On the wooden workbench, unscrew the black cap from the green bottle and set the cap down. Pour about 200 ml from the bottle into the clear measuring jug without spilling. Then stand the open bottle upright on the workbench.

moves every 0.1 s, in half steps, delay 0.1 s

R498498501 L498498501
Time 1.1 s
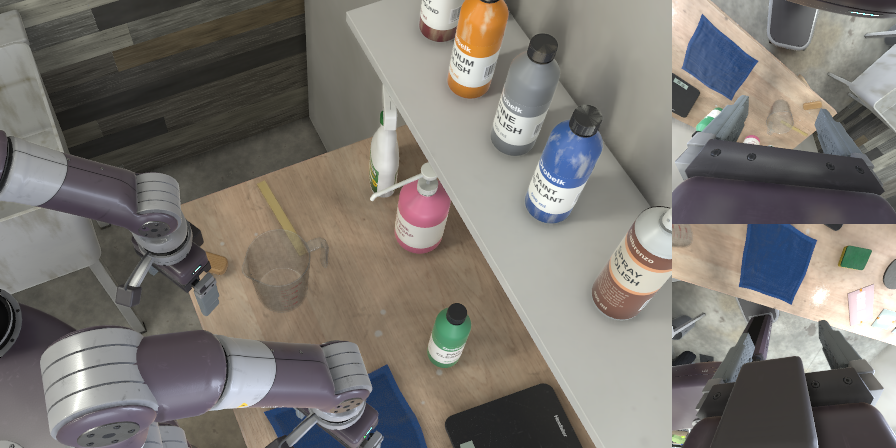C560 R505767324501600500579499439094e452667308 L449764377501600500420500561094e391669367

R503506505501500497500 L500500500500502500500
R509518514505502491500 L503504501500508500500
R512528521507502486500 L508508503501516502500
R516534525507504481500 L514510507500524500500
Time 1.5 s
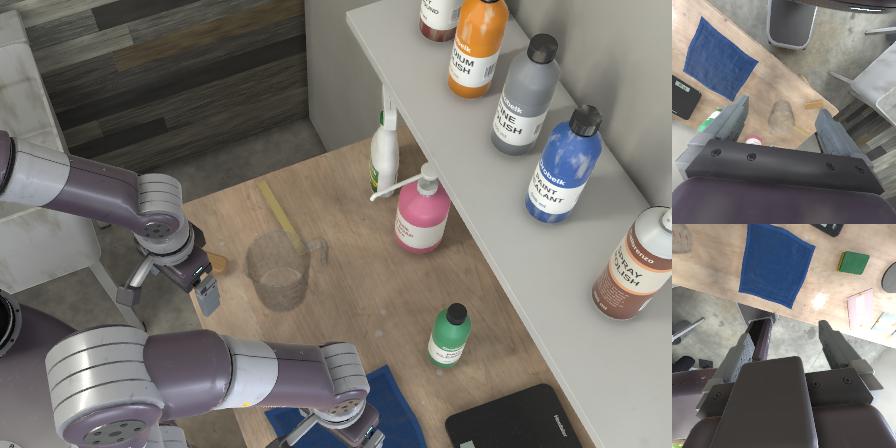C560 R506770326505600502579497438094e453667309 L450765377500600500423500564094e392669368

R522542532511504477500e519510513 L519514507500532500500
R528552540515506471497e529516515 L519516508500536500497e514506502
R532558545517506470500e539524521 L522516509500538500500e531506505
R534558548519506471497e549530530 L524516509500538500496e534506506
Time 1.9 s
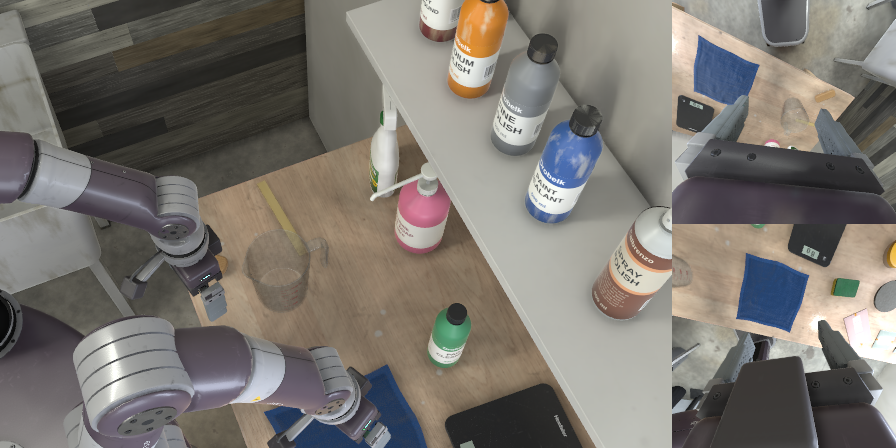C560 R512781333523597509575488435091e459669311 L454768379500600500441500581091e397671368

R534560548521506470500e556538535 L523518507500538500500e517502503
R532562549523506469500e562550542 L521516508499536498500e512504503
R529560553526506470500 L522516509499536498500
R528560551527504472500 L521516508500538500500
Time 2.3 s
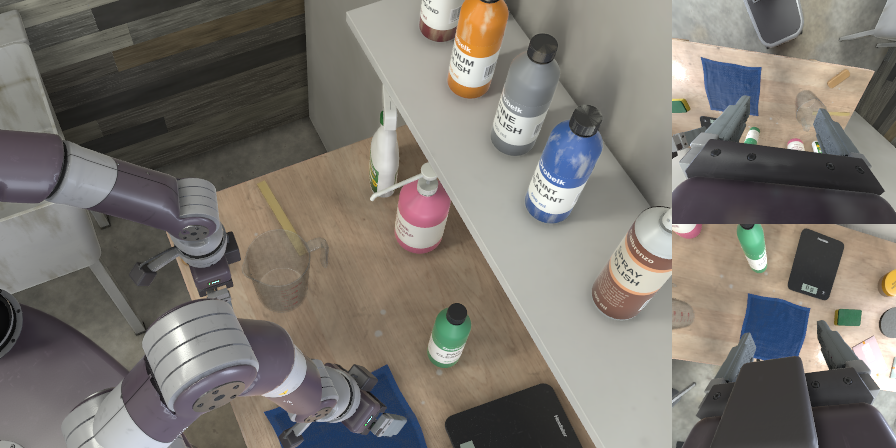C560 R519793342542589520570483430090e471677319 L459771380500600500463500593090e404673370

R531562552526504475500 L521516508500538500500
R531564552527504474496 L521516508500536500497
R531564552528504476500 L521516508500536500500
R531564552529502477495 L520516506500538500500
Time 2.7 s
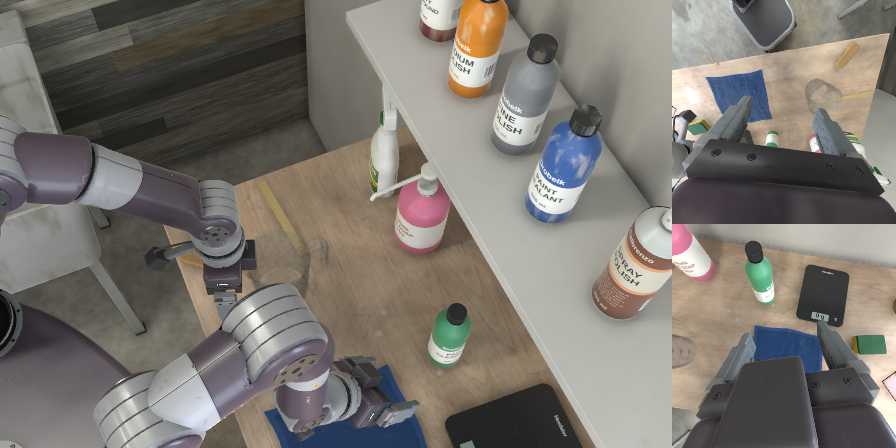C560 R528808355560572535563485424086e487695331 L465776382500600500495500600087e410676371

R529566553531500477500 L520516506500538500500
R529568553531500477500 L520516506499536498500
R530568554529500477500 L519516507499536498500
R531570556530500479497 L519516508500538500497
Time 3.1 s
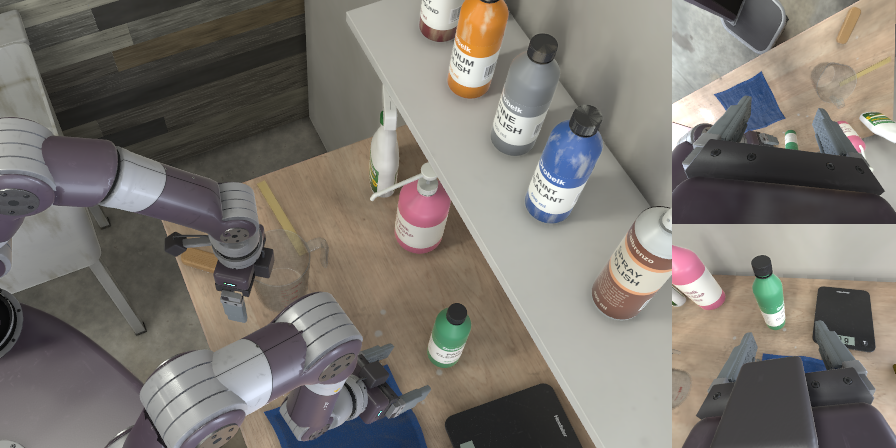C560 R535822365570554547561490421085e497722341 L470779383500600500520500598087e416680373

R528568551528500480500 L521514508500536500500
R524562546525498484500 L518514505499532498500
R519546535518498487500 L512510503501526497500
R511528524514498491500 L507506501502516499500
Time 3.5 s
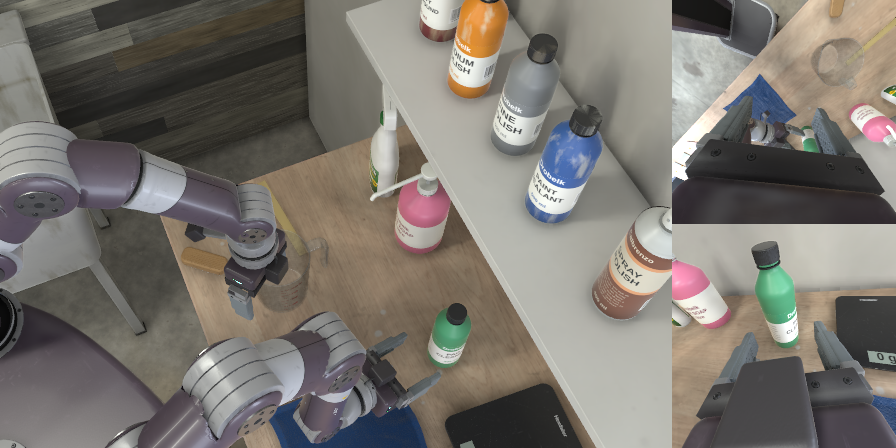C560 R542837377576533556560498420082e499749346 L475783385499600500546501589084e421683374

R503514512 L500502500500508500500
R497504504
hold
hold
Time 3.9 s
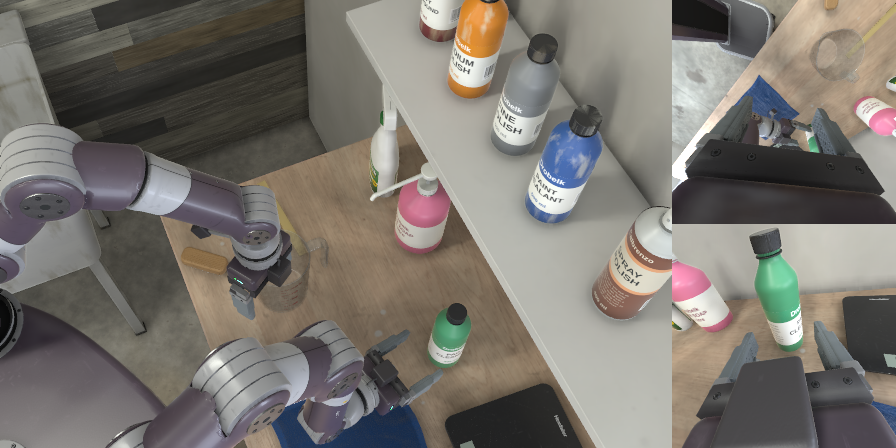C560 R544841380577526558560500420082e499757347 L476784385500600500553500585084e422684374

hold
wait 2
R496496500 L495498498
hold
R497496499
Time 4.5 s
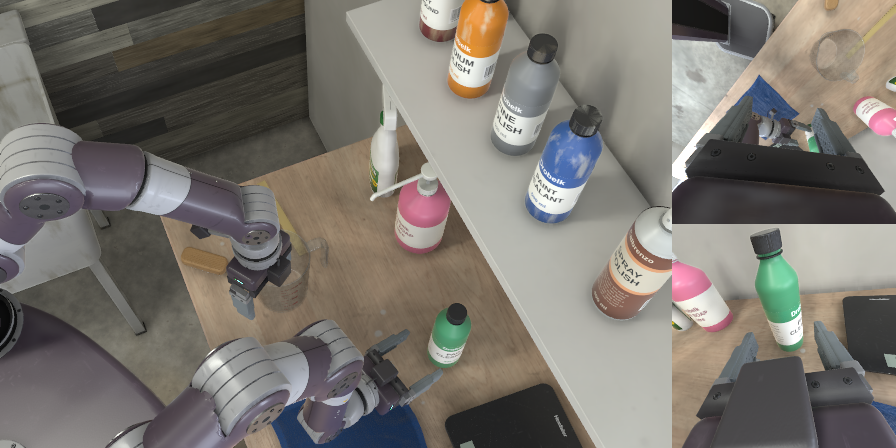C560 R544841380577526558560500420082e499757347 L476784385500600500553500585084e422684374

L496498500
hold
R499498503 L498498501500502500500
R507498510 L500500500500506500500
R519498517 L503504501500510500500
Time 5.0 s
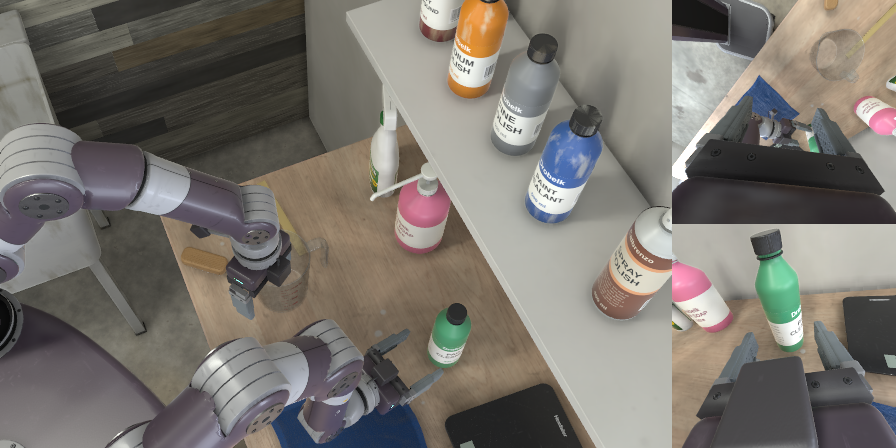C560 R544841380577527558560500420082e499757347 L476784385500600500554500584084e422684374

R537498531 L509508505500520500500
R551498542 L514510507499528498500
R552500544 L519514507499534498500
R547502538500500500500 L521514508500536500497
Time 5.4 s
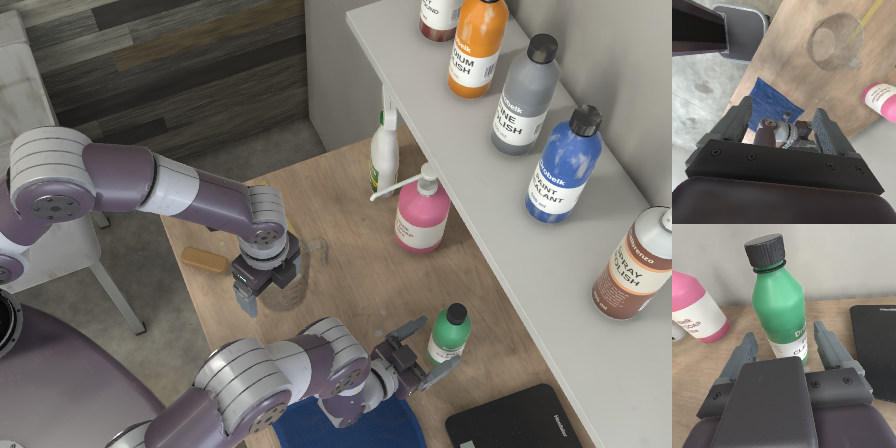C560 R554841388577526558560500420082e500758348 L479786386500600500567500574084e424686375

R536502529 L519514507500534500500
R522500518500500500460 L514512507501530497500
R506498508500500500460 L509508505501522497500
R499496503500500500460 L504502503500512500500
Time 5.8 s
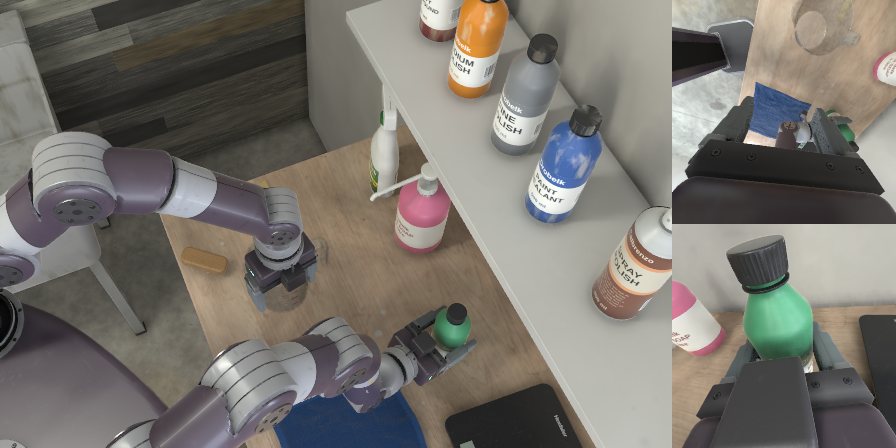C560 R562842393577526558560500420066e502760349 L484789388500600500583500555081e428690376

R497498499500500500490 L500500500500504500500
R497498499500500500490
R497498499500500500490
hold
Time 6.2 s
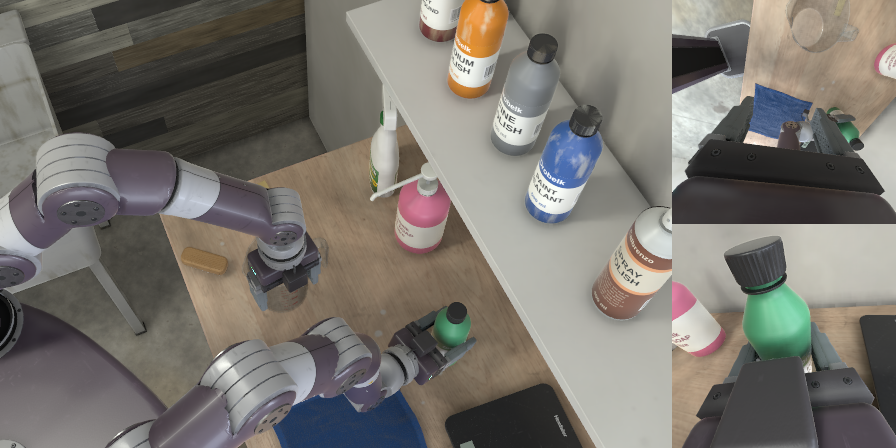C560 R561842393577526558560500420065e502761349 L484790388500600500585500552081e429691376

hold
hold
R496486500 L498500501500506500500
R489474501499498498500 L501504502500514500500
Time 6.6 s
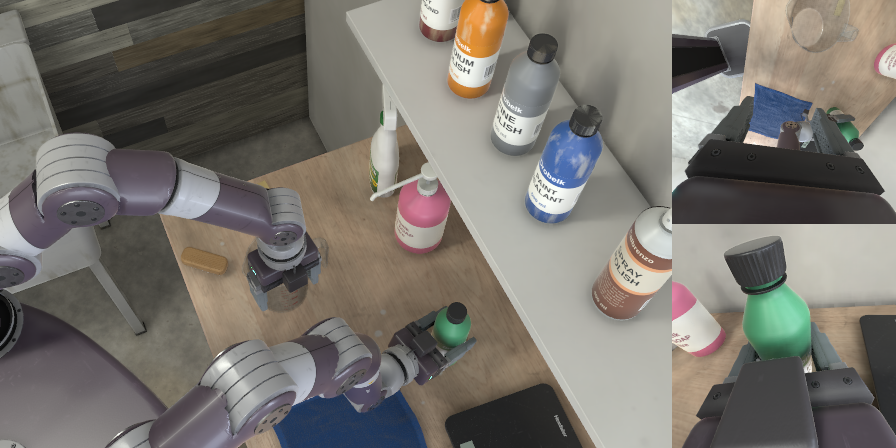C560 R561842393577526559560501420065e502761349 L484790388500600500585500553081e429691376

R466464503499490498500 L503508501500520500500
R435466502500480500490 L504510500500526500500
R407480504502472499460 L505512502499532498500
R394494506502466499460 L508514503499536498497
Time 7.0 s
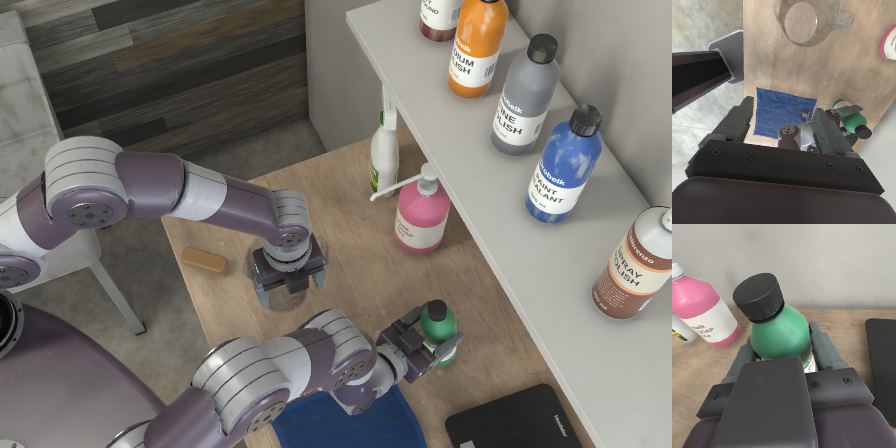C560 R554836394572527564566500425068e501753349 L486792388499600500592501540081e431693376

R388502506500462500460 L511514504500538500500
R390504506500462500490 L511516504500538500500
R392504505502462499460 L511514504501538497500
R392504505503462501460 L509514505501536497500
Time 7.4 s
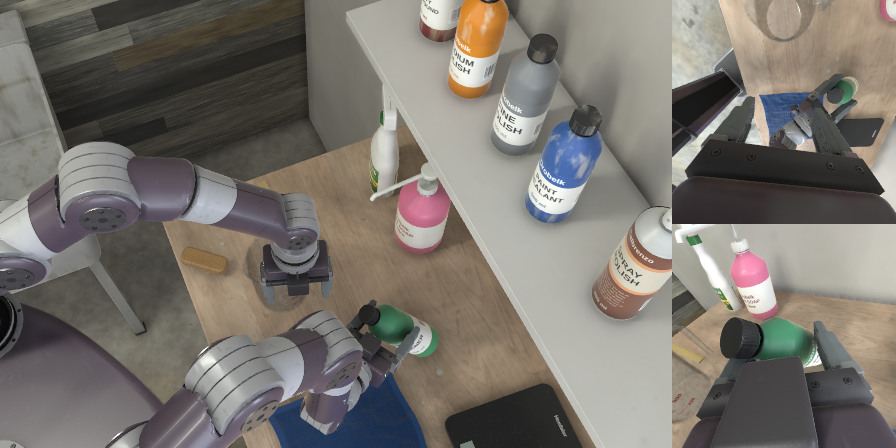C560 R529836395551526582585499447083e498752348 L489796389499600500600501508078e434697377

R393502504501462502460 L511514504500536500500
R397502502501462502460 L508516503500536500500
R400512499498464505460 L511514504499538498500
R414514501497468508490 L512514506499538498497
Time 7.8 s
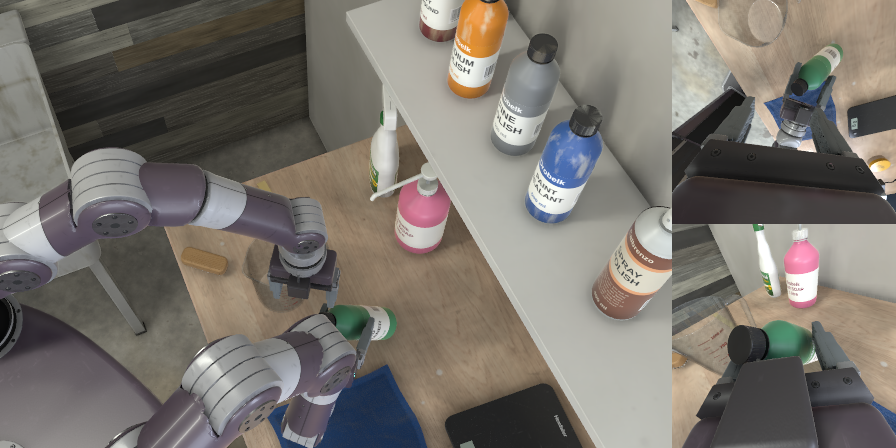C560 R510835396532524592595497468076e496753347 L491799390500600500599500484078e437701378

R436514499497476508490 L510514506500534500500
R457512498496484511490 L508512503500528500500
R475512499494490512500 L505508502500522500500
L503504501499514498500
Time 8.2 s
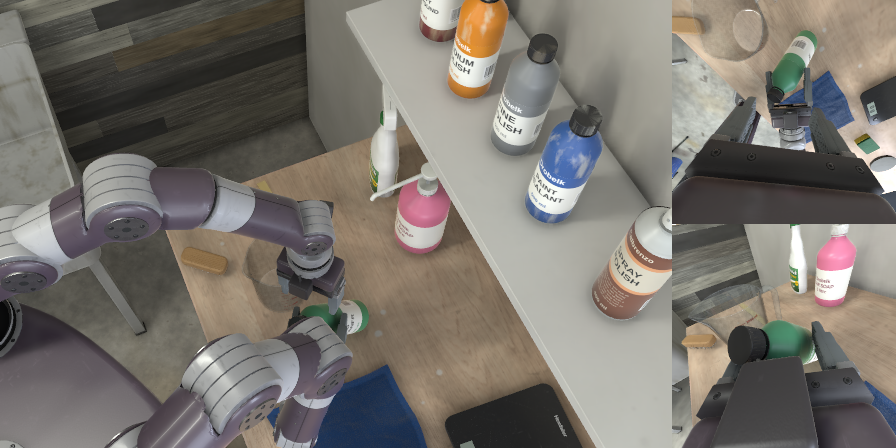C560 R498836397515522596599496485076e495755347 L494802391499600500590500457075e439705379

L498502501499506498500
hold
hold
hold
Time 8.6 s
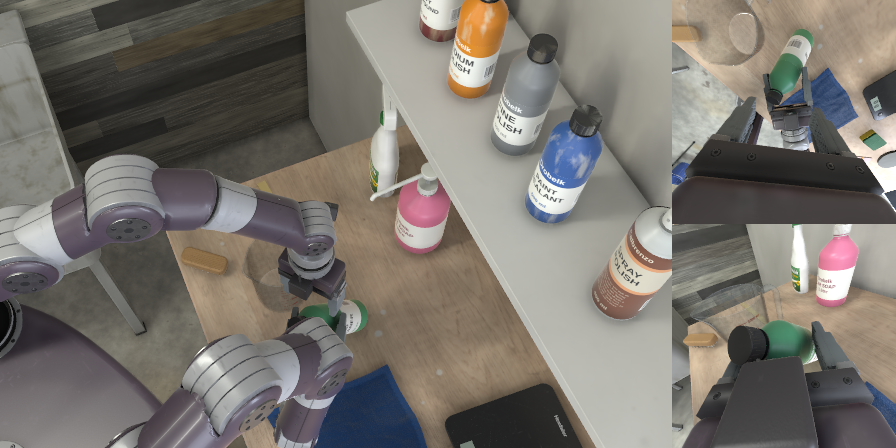C560 R497836397515522596599496486076e495755347 L495803391500600500588500453075e439705379

R494508501491498513500 L492492506
R501502506488498517500 L482486513500498500500
R510494513485500520500 L466478523500492500500
R519488517483502521500 L455468530500490500500
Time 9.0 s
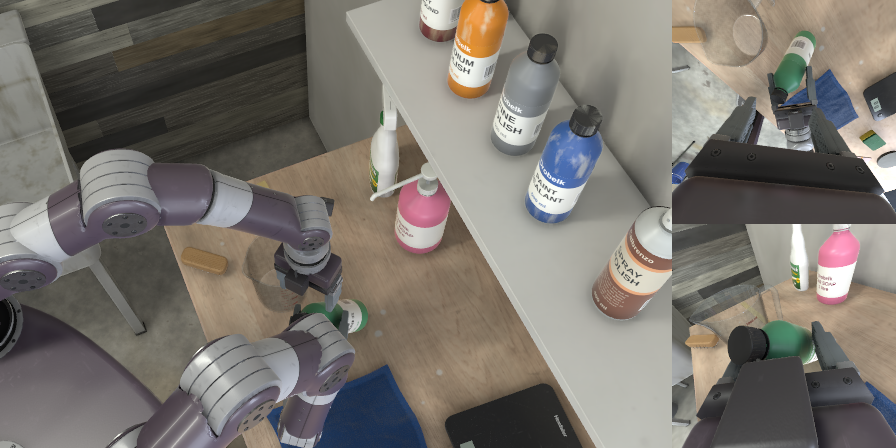C560 R499835398513527595599500486076e496752347 L492801393500600500589500454075e438704380

R522490518483502521500 L450464535500490500500
R520492519482500522500 L452466534500488500500
R519496517482500524490 L464474526501490502500
R519498517482500524490 L476482516501494502500
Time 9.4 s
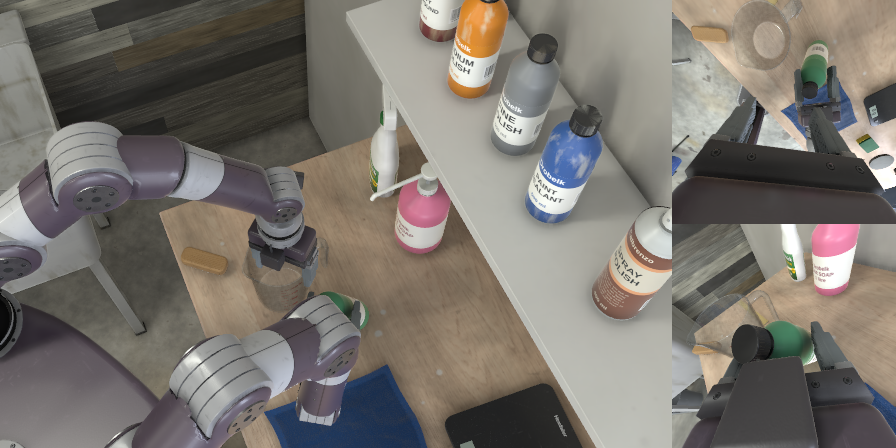C560 R504833402510538592598511485073e497742349 L484795400501600499592499461075e431695383

R520500519482500524490
R520502519482500524500 L495498503
R519504517482500522500
R519506517483500521500
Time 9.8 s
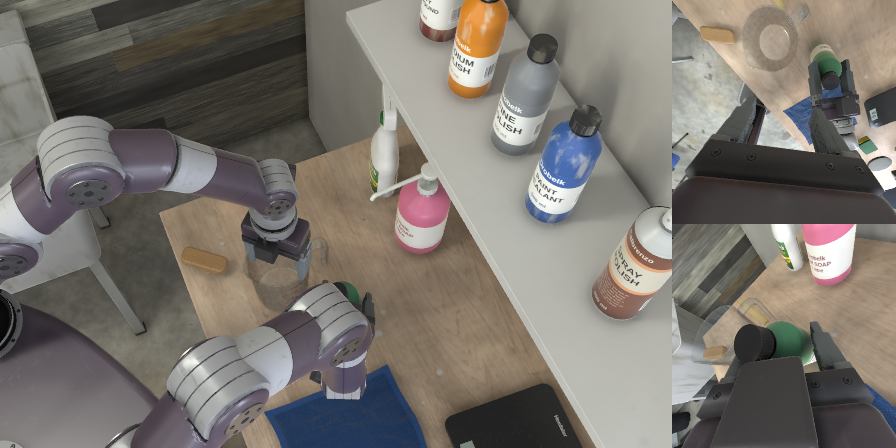C560 R510832407501552586595527482072e499735350 L481793402500600500593500463075e429693384

R517508518483500521500 L497498499
R518510516483500521500
R518510514483502519500
R514512511485502516490
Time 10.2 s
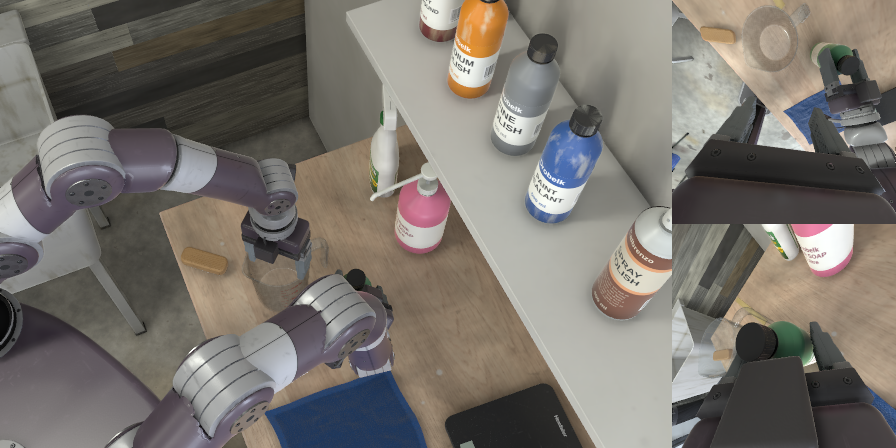C560 R515832411492561579589539479070e502732351 L481793402500600500593500463075e429693384

R510512506490502511500
R504512505492500506500
R501512502495500503500
hold
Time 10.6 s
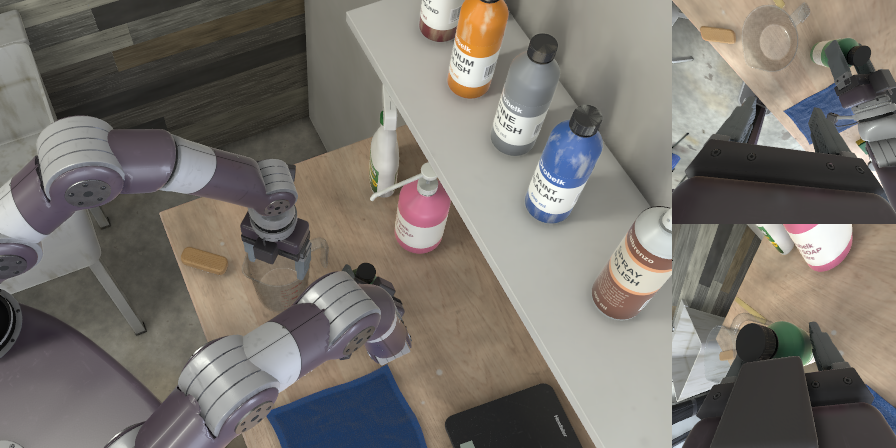C560 R517833413487565575586545476069e504732353 L481793401500600500593500463075e429693384

hold
hold
hold
hold
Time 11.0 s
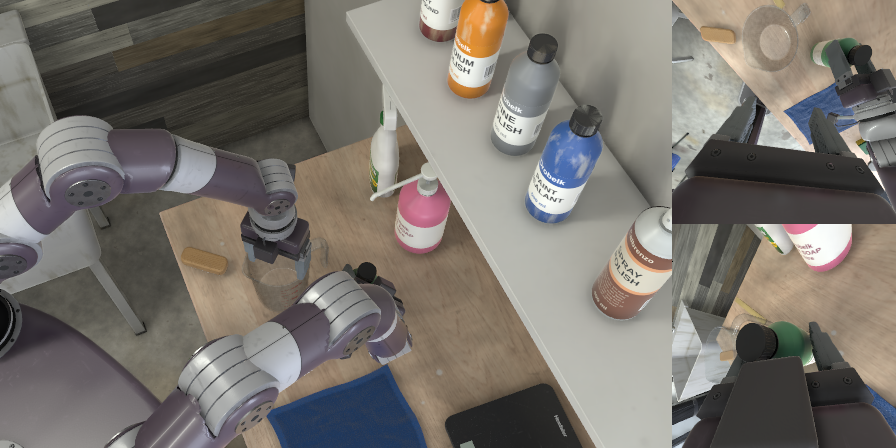C560 R517833413487565575586545476069e504732353 L481793402500600500593500463075e429693384

L501498502
hold
hold
hold
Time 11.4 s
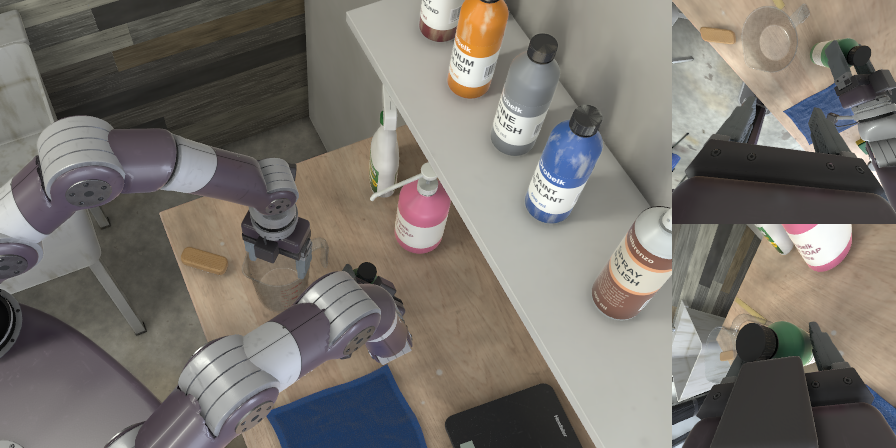C560 R517833413487565575586545476069e504732353 L481793402500600500593500463075e429694384

R490508498499500494500
R483506497501500488500
R478506495502500486500
R476504496501498488525
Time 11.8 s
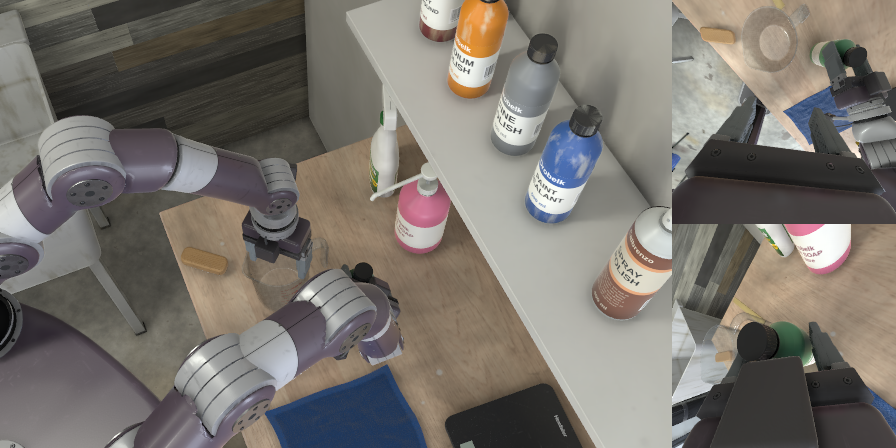C560 R516832413492564576589539476068e502731353 L481793402500600500593500463075e429694384

R480504496499498494500
R486502498501500497500
hold
R495496498500500500500
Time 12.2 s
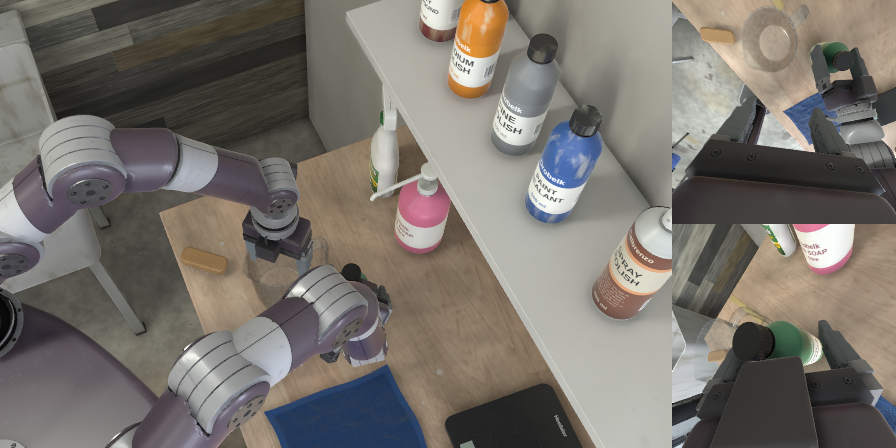C560 R513833412496564577591534476094e499730354 L481793402500600500593500463075e429693384

R497498499503498496500
R498502501506498493500
R499508503511498490500 L497500499
R497512504514498487500
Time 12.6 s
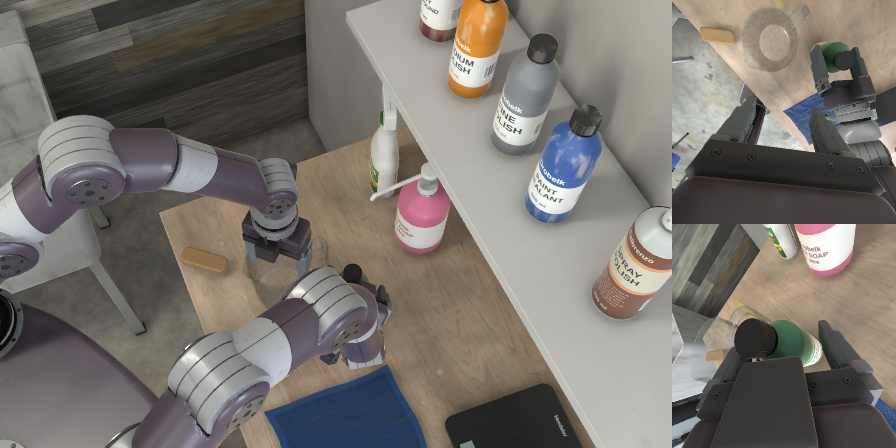C560 R513834412497562578592532478094e499731354 L481793402500600500593500463075e429693384

R495512504518498483500
R495514504521498479500
R497516504523498478500
R497514504523498478500
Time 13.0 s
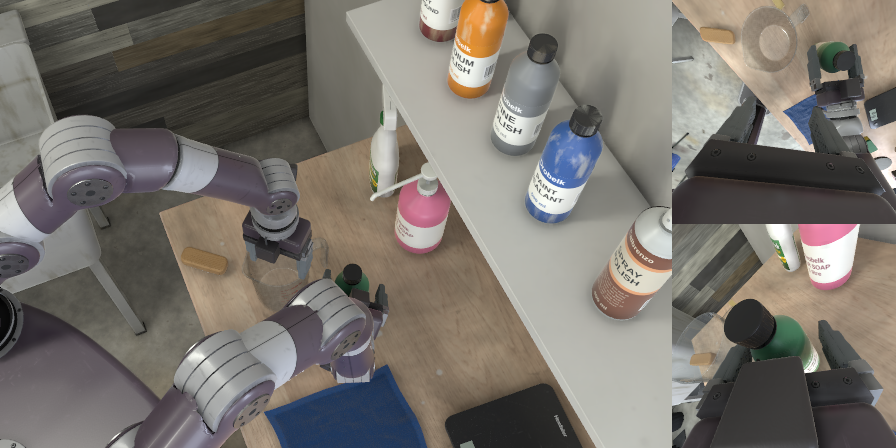C560 R513837413503550586596521484094e499739353 L481793402500600500593500463075e429693384

R497514504523498478500
R495516504521498479500
R495514504519498480500
R495510503516498483500
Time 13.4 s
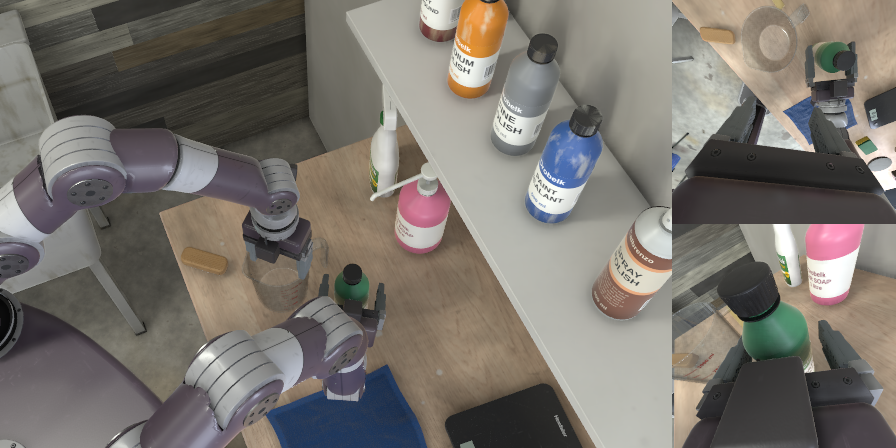C560 R513840414508537593599509488094e498751353 L481793402500600500593500463075e429693384

R496506500513500490500
R497504499509500491500
hold
hold
